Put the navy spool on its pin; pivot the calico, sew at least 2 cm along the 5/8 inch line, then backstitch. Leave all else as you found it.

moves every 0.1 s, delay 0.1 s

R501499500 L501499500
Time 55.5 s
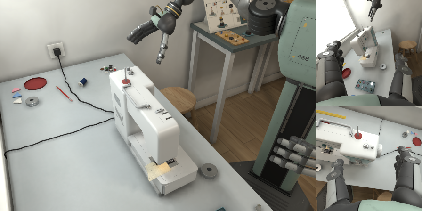C539 R489607470442574466433481572126t500425645i523574647m500574647r477574647e558559563 L582618363426507567563542565126t500576645i523426647m500426647r477426647e702633345

Ri500503499r500503499
Ri500511495r500511495
Ri500520489r500520489
R502499501i500519489r500519489
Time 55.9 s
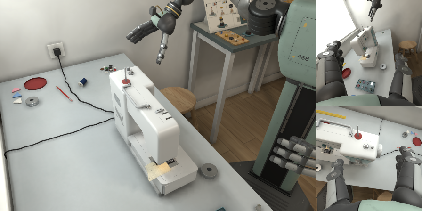C539 R489607470442574466433481572126t500425645i523584642m500574647r477584642e558559563 L581618363426507567563542565126t500576645i523426647m500426647r477426647e702633345

Ri500516489r500516489
Ri500511491r500511491
Ri500507494r500507494
hold
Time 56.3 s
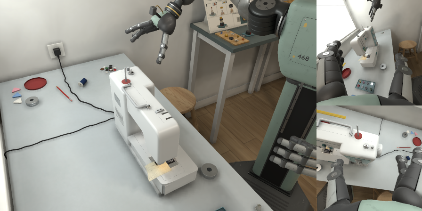C539 R489607470442574466433481572126t500424645i523601630m500574647r477601630e558559563 L582618363426507567563542565126t500576645i523426647m500426647r477426647e702633345

hold
R501496500 L502497501
R501490500e499491499 L502490501e500491500
R501482501e499483500 L501482500e500482500
R502475501e499477499 L501475500e499477499
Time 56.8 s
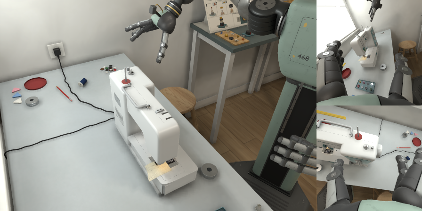C539 R489603470442574465433481572126t500424645i523602629m500574647r477602629e558555563 L582614363426507567563542565126t500576645i523426647m500426647r477426647e702630345

R502474501e498478499 L502475501e499478499
R501476500e498479499 L502476500e499479499
R501480500e498481499 L501480500e499481500
R501480500e499481500 L501480500e499481500
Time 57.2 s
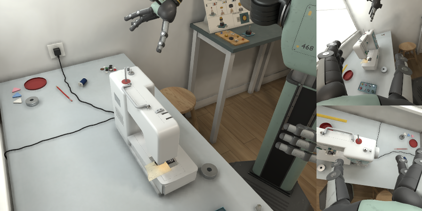C539 R489593470442574466433481572126t500424645i523602629m500574647r477602629e558546563 L582604363426507567563542565126t500576645i523426647m500426647r477426647e702620345

R502480500e499481500 L501481501e499481500
R502485501e499482500 L501486501e500482501
Re499488500 L501493500e501488501
hold
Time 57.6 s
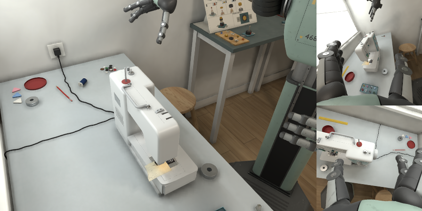C539 R489587470442574466433481572126t500424645i523602629m500574647r477602629e558539563 L581598363426507567563542565126t500576645i523426647m500426647r477426647e702613345

hold
hold
L502498501
B500499499
